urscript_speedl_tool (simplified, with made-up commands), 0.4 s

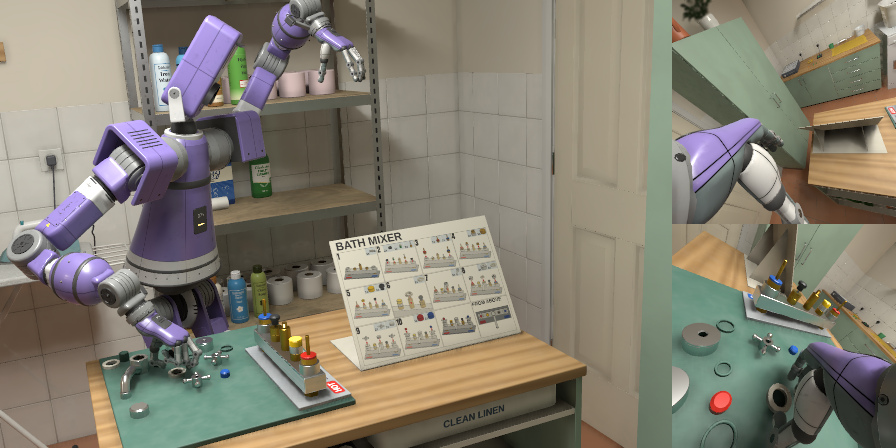R -402 680 1485, 0 100 0, 97 0 -25, 31, tips 16 15 108, 16 78 108, 6 44 74, -10 40 66. L 2 88 2011, 0 100 0, -84 0 55, 96, tips 15 12 123, 21 -106 124, 4 -106 125, -13 -107 122. Base. Camera 704, -2 24 97, 100 7 0

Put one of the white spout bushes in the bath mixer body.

right: speedl(in_tool([0.000, 0.000, 0.032, 0.00, 0.00, 0.01]), a=5)
right: rq_move(187)
right: set_thumb([0.003, 0.010, -0.002])
right: set_index([0.003, -0.010, -0.002])
right: set_middle([0.000, 0.000, 0.000])
right: set_ring([0.000, 0.000, 0.000])
left: speedl(in_tool([0.000, 0.000, 0.000, 0.00, 0.00, 0.00]), a=5)
left: rq_move(0)
left: set_thumb([0.000, 0.000, 0.000])
left: set_index([0.000, 0.000, 0.000])
left: set_middle([0.000, 0.000, 0.000])
left: set_ring([0.000, 0.000, 0.000])
set_base([0.000, 0.000, 0.000])
